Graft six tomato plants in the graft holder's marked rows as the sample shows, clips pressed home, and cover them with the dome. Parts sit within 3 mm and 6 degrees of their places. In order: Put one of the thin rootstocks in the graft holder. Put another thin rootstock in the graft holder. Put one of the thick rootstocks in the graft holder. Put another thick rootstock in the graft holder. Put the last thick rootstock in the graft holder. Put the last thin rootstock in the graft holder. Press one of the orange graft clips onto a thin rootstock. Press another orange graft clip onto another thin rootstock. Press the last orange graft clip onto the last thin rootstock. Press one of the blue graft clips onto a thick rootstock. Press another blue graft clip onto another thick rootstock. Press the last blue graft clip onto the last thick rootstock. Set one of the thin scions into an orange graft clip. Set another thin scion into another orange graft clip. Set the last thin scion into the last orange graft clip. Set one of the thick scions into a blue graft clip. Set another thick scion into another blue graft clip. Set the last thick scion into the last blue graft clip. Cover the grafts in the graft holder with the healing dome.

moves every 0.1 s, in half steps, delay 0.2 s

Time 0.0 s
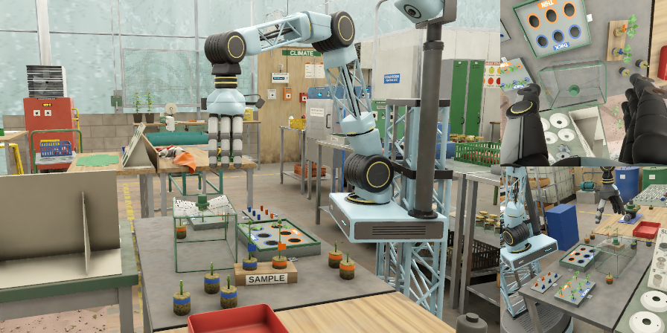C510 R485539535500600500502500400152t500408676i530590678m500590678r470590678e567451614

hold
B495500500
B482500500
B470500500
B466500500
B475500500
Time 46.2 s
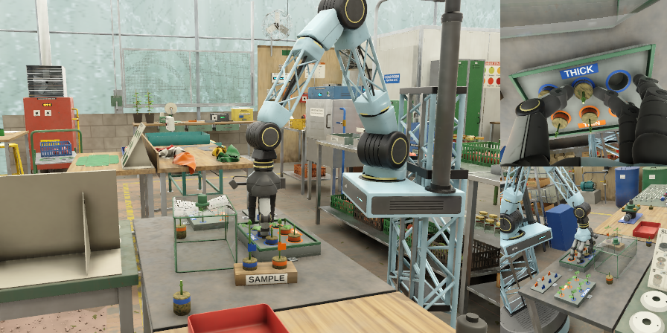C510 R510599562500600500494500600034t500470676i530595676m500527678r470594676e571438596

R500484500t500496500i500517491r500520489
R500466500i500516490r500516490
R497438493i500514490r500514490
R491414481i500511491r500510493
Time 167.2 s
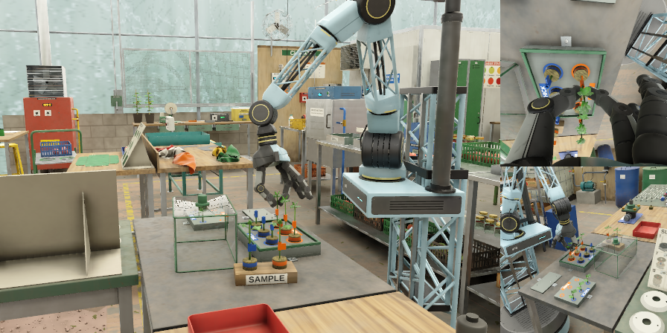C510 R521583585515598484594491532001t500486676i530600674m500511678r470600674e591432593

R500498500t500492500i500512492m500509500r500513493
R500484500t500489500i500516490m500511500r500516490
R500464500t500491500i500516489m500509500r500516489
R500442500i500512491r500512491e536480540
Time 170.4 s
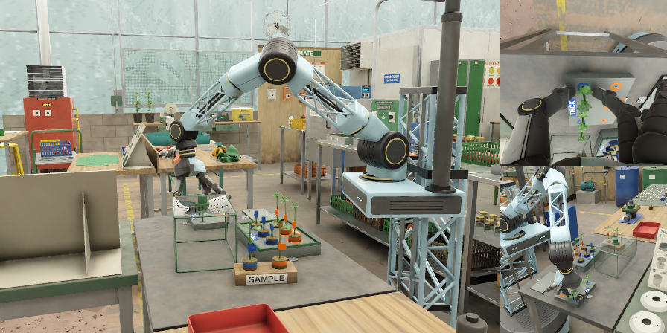C510 R448600638514598483595492531028t500473676i530625657m500524678r470622659e523474597

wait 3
R500502500t500504500m500496500r500502498
Rt500505500m500494500
R502502501t500505500m500494500
R502502501t500505500m500494500r500503497
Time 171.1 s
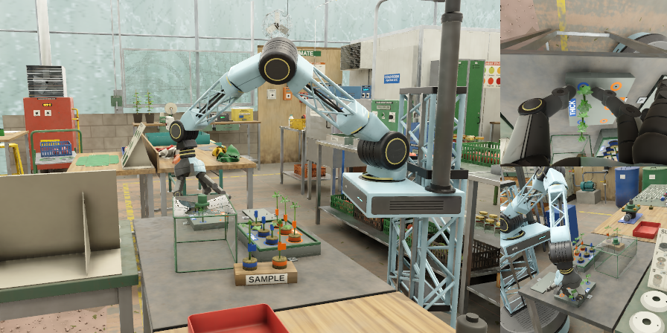C510 R448601638514598483595492531024t500475676i530625657m500523678r470622660e523474597

R502504501t500505500m500494500
R500504500t500505500m500494500
Rt500505500m500494499
Rt500505500m500494499
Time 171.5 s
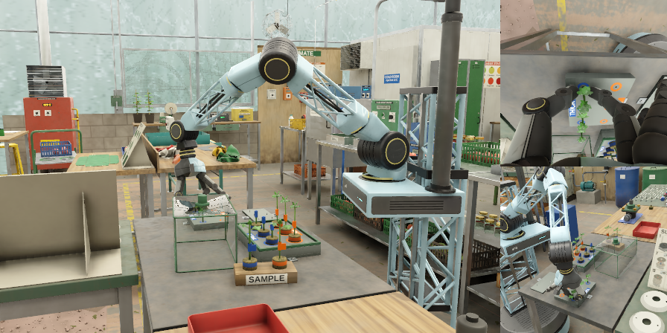C510 R448601638514598483595492531011t500480676i530625657m500515679r470621660e523474597

Rt500505500m500494500
Rt500505500m500499500
Rt500501500m500499499
Rt500502499i500498502m500494497r500503498
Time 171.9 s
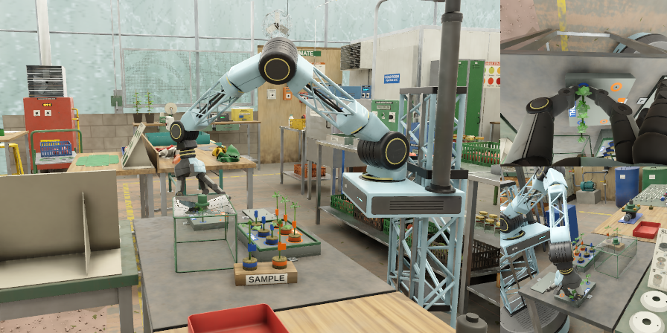C510 R448601638514598483595492531002t500485676i530625657m500510679r470621660e523474597

Rt500503498i500493506m500490496r500498501
R500500500t500504498i500493506m500491497r500494504
R500488500i500492506r500492506
R500472500i500492506r500492506
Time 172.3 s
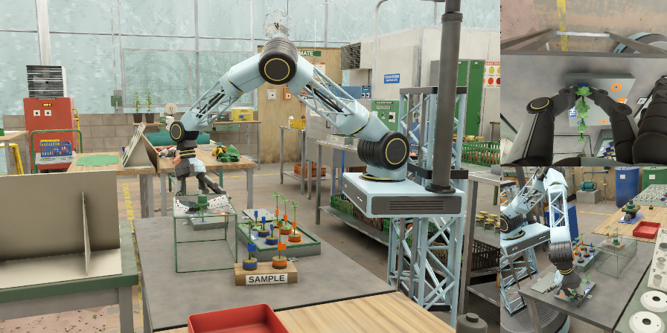C510 R448601638514598483595492531000t500486676i530621660m500509678r470620661e523474597

R503454500t500503499i500492506m500495498r500492505
R511442495t500502499i500493505m500496498r500493505
R531436480i500497502r500497502e544458482
R554438462i500500499
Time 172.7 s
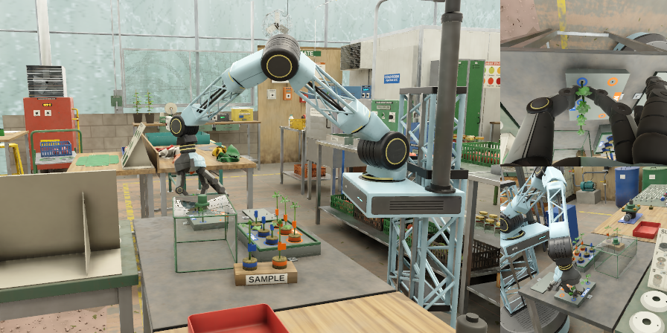C510 R448594638514598483595492531000t500486676i530611668m500509678r470610668e524472597

R571446444i500501499r500501499
R575454435
R573462427t500503499m500495498
R572468421i500498501m500494498r500499500
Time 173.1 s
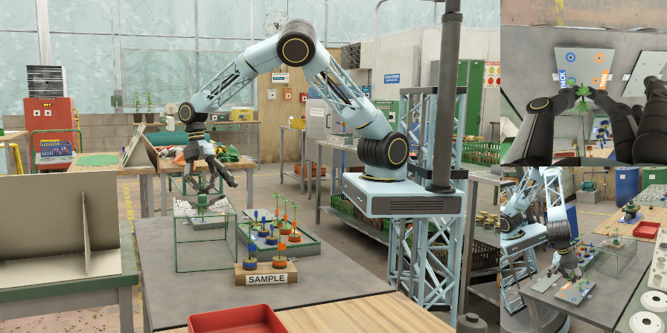C510 R459583630513598483595492531001t500485676i530610668m500509678r470608669e536461593

R572470418t500504499i500496502r500497502
R569472416i500496502
R567474415i500497502r500497502
R565476414i500498502
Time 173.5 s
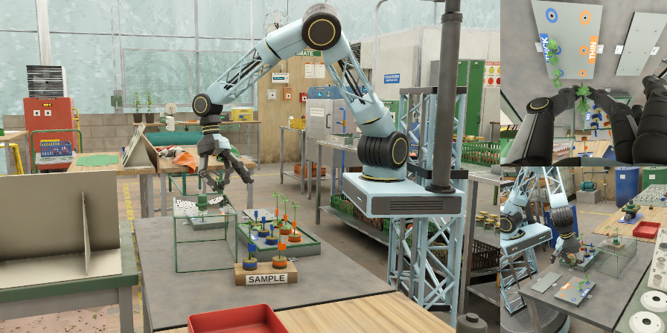C510 R474576614513598483595492531000t500485676i530607670m500509678r470607670e554450588

R565476411t500502499i500500501m500496498r500501500
R563476410i500502499r500503499e572472487
R561478409i500503498r500503498e568476489
R560480408501500498500i500503498r500502498e566478497
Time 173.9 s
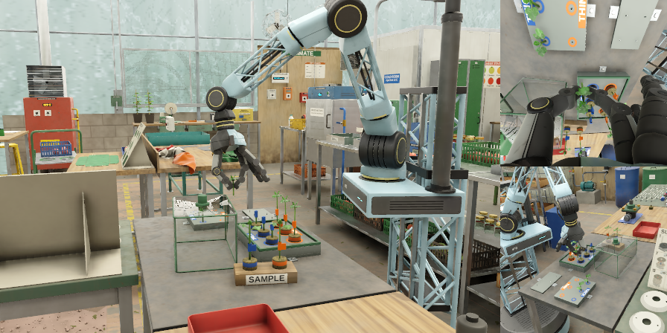C510 R487571596513598484595492531001t500485676i530606671m500509678r470607670e571442586

R557484408e559482502
R555486407e555484502
R555490404t500504499i500499500m500494498r500499501e550488498
R554490401i500498501r500497502
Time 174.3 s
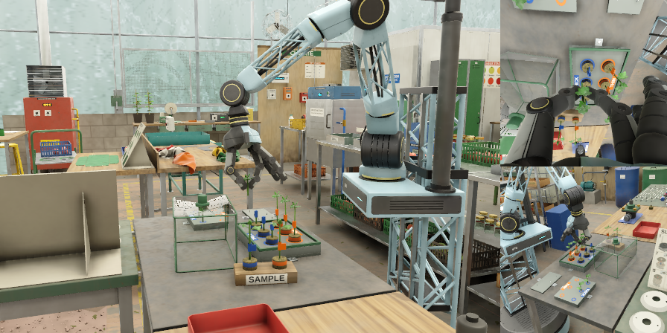C510 R500567577514598484595491531001t500485676i530609669m500509678r470609669e585437585

R552498402t500505498i500496502m500493497r500495503
R548506404i500495503r500494503
R537522419i500494503m500492497r500495503
R528532436r500496502
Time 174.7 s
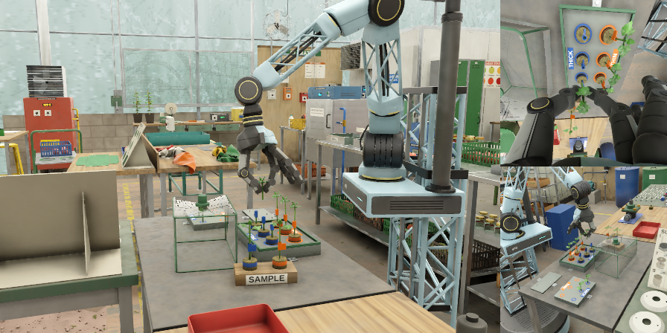C510 R511566557514598485595491531000t500486676i530606670m500509678r470605671e595435584

R515536464498500499500
R506528487
R500516500m500493497
R499508502t500502499i500503499m500496498r500503498
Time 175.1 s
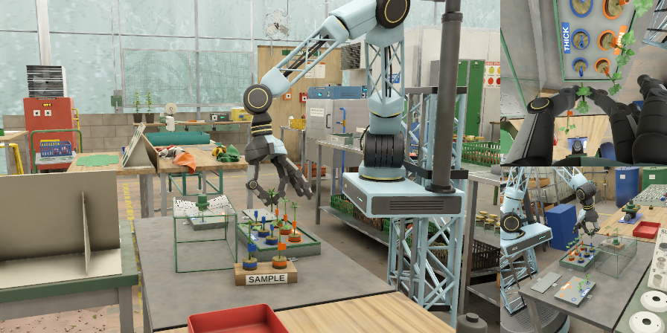C510 R516572546515598485595491531000t500486675i530601673m500509678r470601673e597437578

Ri500506497r500506497
Ri500506497r500507496
Ri500505497r500506497
hold
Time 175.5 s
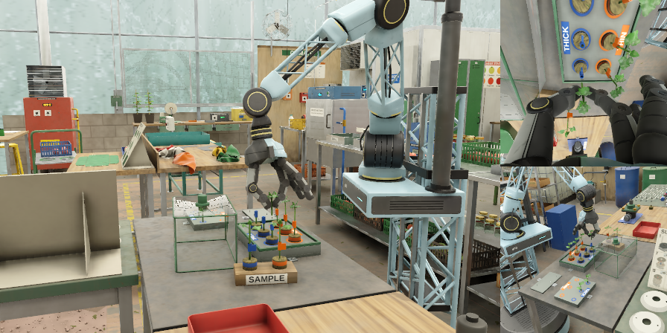C510 R516574546515598484595491531001t500486676i530605671m500509678r470604671e596438577

hold
R502510504
R503520507i500501499r500501499
R502526504
R500524503
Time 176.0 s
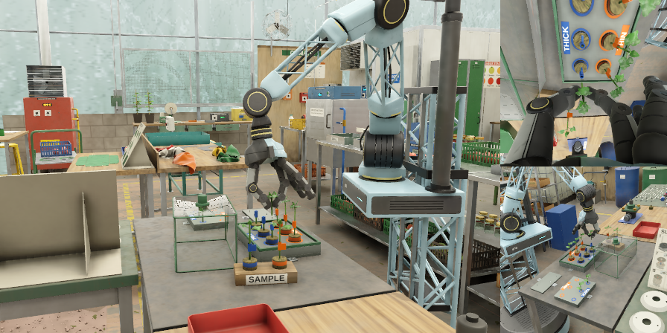C510 R516575546515598484595491531001t500486676i530609669m500509678r470609669e596438577

R499520502
R499516502
R500512500
R503510500
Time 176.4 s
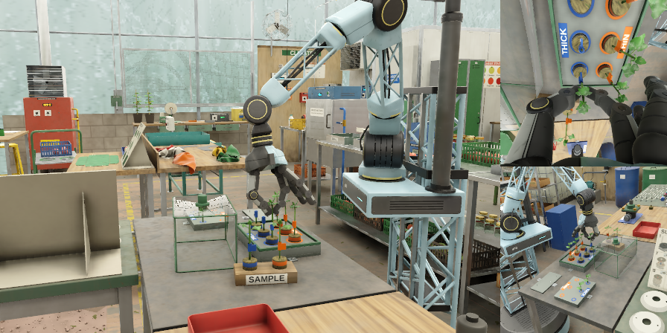C510 R516580547515598484595491531001t500486676i530610668m500509678r470610668e594439575

R500508500
hold
R500502500
hold
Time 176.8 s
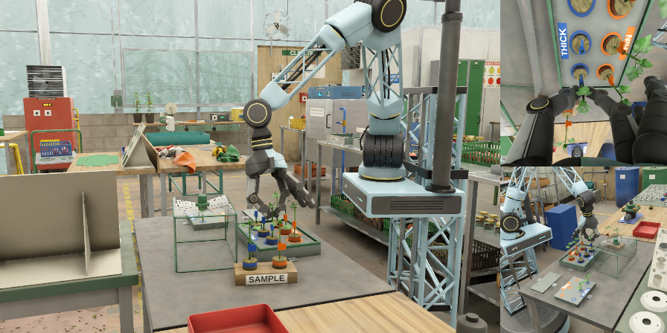C510 R516582547515598484595491531001t500486676i530610668m500509678r470610668e593440573

hold
hold
R500502500t500501499m500498499
Rt500500501m500499500
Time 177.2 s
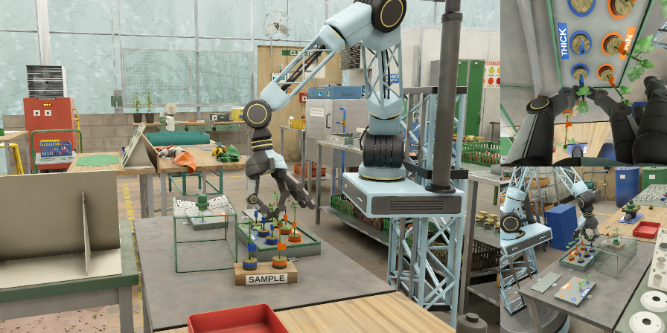C510 R516582547515598484595491531001t500486676i530610668m500509678r470610668e593440573

R499502502t500499500m500501500
hold
Rt500499500m500501500
Rt500498500m500501500
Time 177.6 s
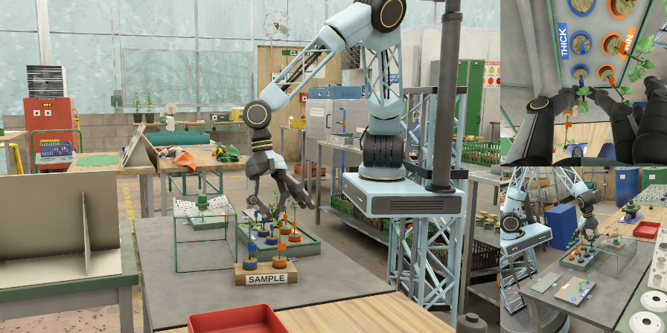C510 R516583547515598484595491531003t500485676i530610668m500511678r470610668e592440573

Rt500495500i500501499m500505500r500501499
R500498500t500491500i500508495m500510500r500507495
R500484500t500489500i500510493m500512500r500510493
R500466500t500493500i500511492r500509494
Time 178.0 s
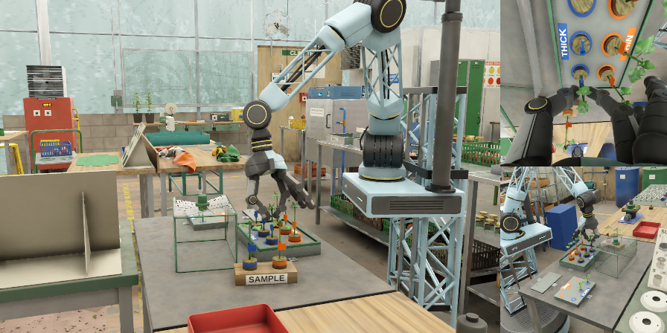C510 R516583547515598484595491531009t500481676i530610668m500514678r470611667e592440573

R502442501i500507494r500507494e525482527
R498426503i500505496r500505496e529478535
R485428519
R468444539
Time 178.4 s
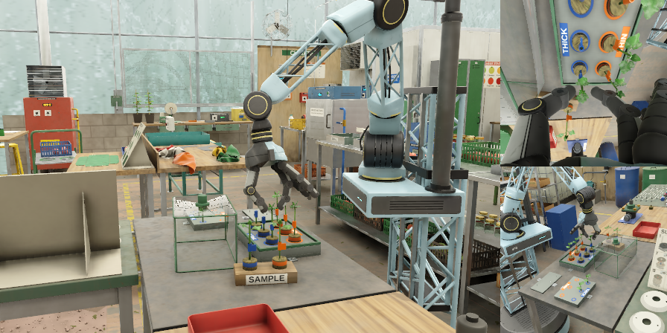C510 R516574547515598484595491531027t500473676i530622659m500524678r470621659e595438576

R449466562
R435482579
R428496586
R426506588
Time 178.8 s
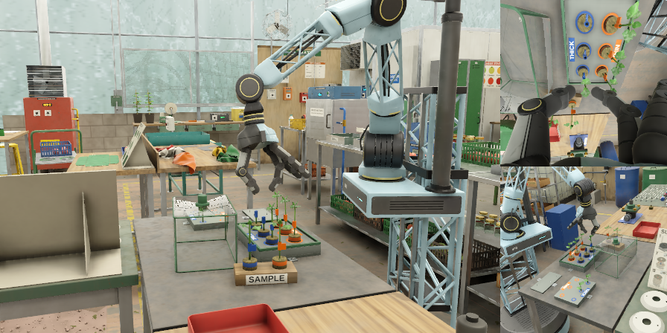C510 R509564556515598484595491531028t500473676i530625657m500524678r470624657e596435583

R428514586
R429516587
R428518589
R429520587e428532491
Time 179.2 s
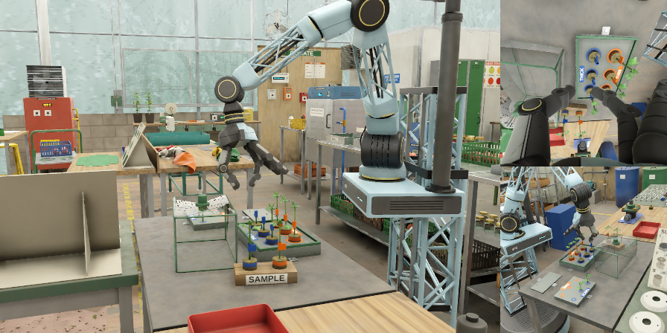C510 R494565573515598484595491531028t500473676i530624657m500524678r470624657e584438582

R429524587e424534493
R430526585e423536502
R430526585e420538510
R430530585e420540513
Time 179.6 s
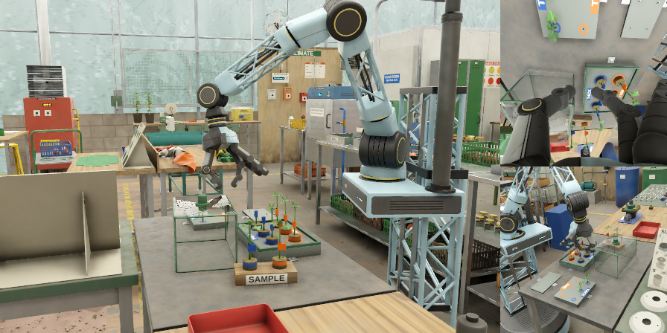C510 R479570591515598484595490531028t500473676i530624657m500524678r470624657e569445581

R431532584e420542517
R431536584e419546521
R435542579e421548525
R440552572499500502500e424550525
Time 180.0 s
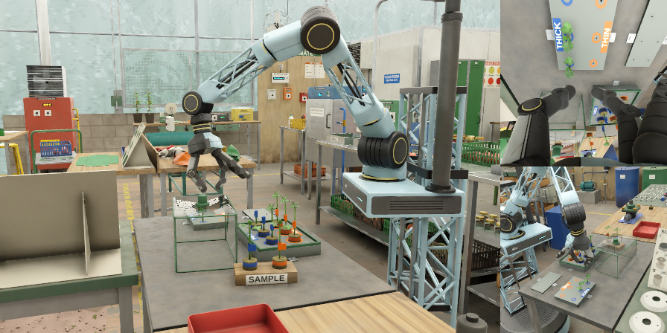C510 R465576608515598484594490531028t500473676i530624657m500524678r470624657e552453583

R458560553e439546518
R477566530500500503500
R490566510
R499566502
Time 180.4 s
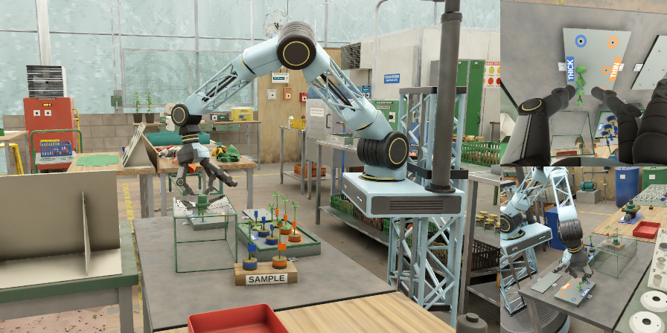C510 R454587621515597483594491532028t500473676i530624657m500524678r470624657e536464588

R500552500
R502536501
R503518500
hold
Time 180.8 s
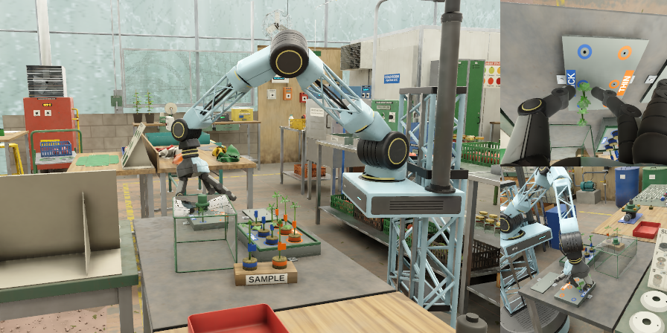C510 R453599622514598484594491532028t500473676i530624657m500524678r470624657e530470588

hold
R500500500
hold
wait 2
Rt500503500m500496500
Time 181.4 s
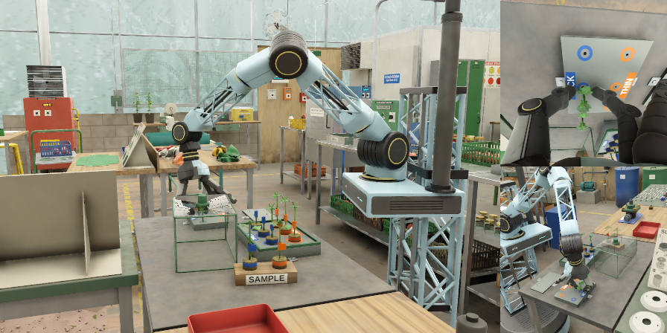C510 R453600622514598484595492531027t500473676i530624657m500524678r470624657e529471588

R499502502t500505500m500494500
hold
R500502500t500505500m500494500
Rt500505500m500494500
Rt500505500m500494500
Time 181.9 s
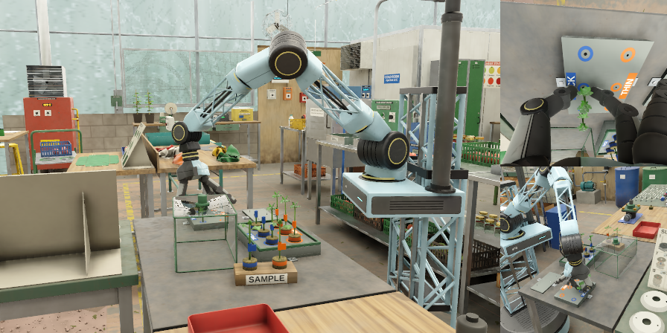C510 R453601622514598484595492531018t500477676i530624657m500519678r470624657e529471588

R500502500t500505500m500494499
Rt500504500m500494499
Rt500504500m500495500
Rt500504500m500501500
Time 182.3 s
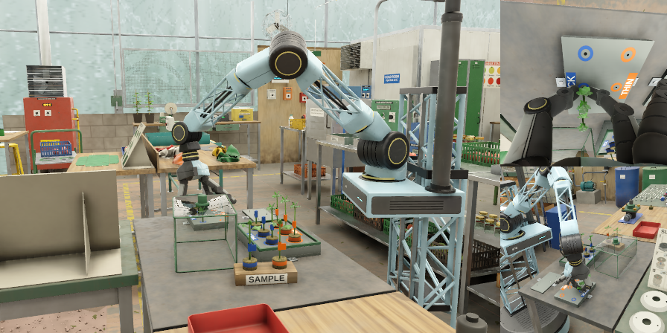C510 R453601622514598484595492531006t500483676i530624657m500512678r470624657e529471588

Rt500504500m500501500
R500502500t500499500m500498499
Rt500501499i500499501m500492497r500498502
R502500501t500503498i500494505m500489496r500493506
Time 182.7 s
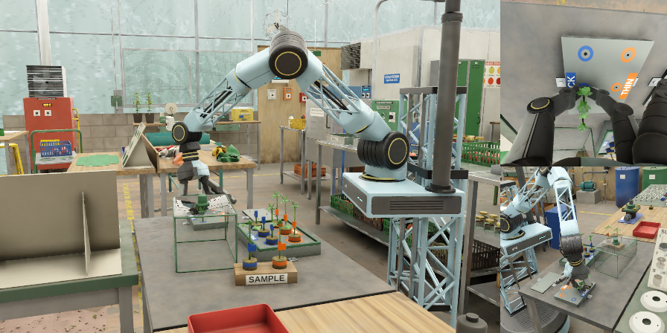C510 R453601622514598484595492531002t500486676i530624657m500512678r470624657e529471588

R500488500i500491507m500491497r500493506
R500470500i500492507r500492506
R500448500t500503499i500492506m500494498r500493506
R502432497t500502500i500493505m500496499r500494504
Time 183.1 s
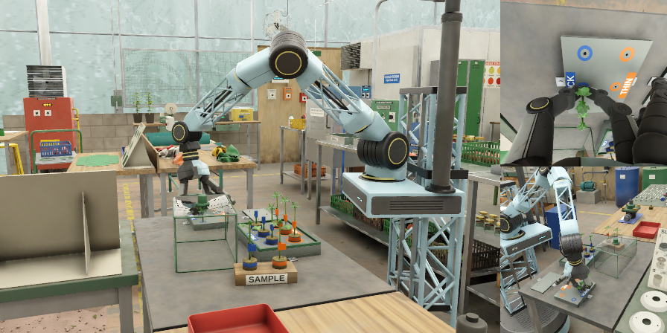C510 R453599622514598484595492531000t500486675i530617663m500509678r470618663e530470588

R515420481i500497502e545460492
R534418462i500499500
R555428443t500503499r500498501
R566440434i500499501m500496498
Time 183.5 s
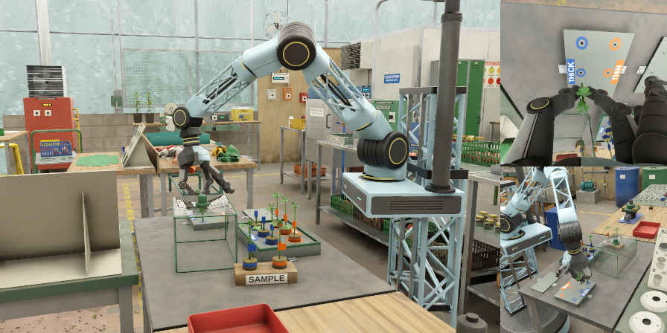C510 R455585620514598484595492531001t500485676i530611668m500509678r470611668e536464588

R572454426t500504498i500498501m500494497r500498501
R575464421t500505498i500496502m500493497r500498501
R577472417i500496502r500496502
R578474420t500505498i500495503m500493497r500495503
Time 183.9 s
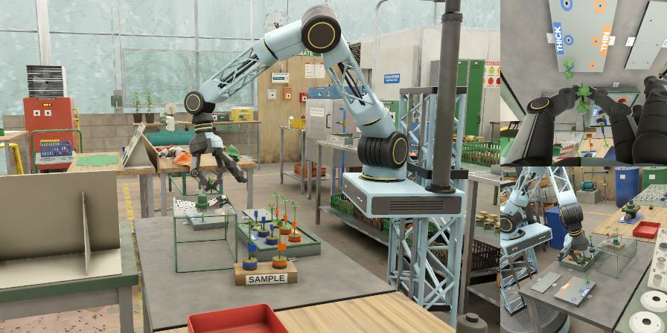C510 R469574606513598484595492531000t500486676i530609669m500509678r470609669e553452584

R579476419500500497500
R579480419t500504499i500498501m500494498r500498501e579468495
R579484419t500503499i500502499m500496498r500502499
R579488419i500504498r500504498
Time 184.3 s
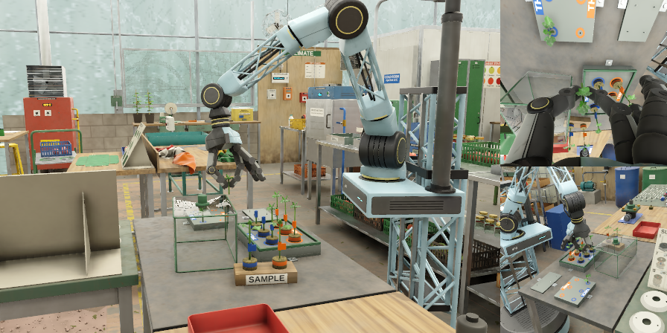C510 R485569589514598484595492531000t500486675i530604672m500509678r470604672e571443583

R579494419i500504498r500505497
R578500420i500503498
R567514429
R553524445
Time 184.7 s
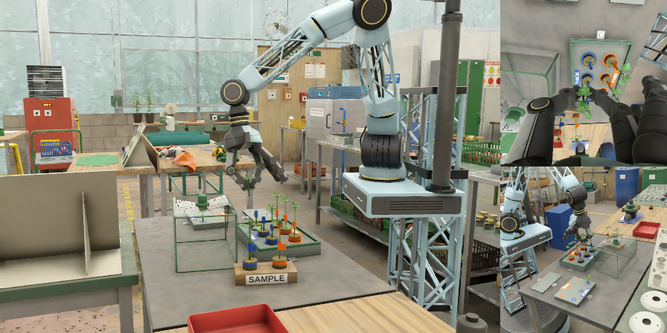C510 R501567573514598484595491531000t500486676i530608670m500510678r470608669e586437584

R530530467
R512528486
R501518498i500501499m500495499r500501499
R499508502
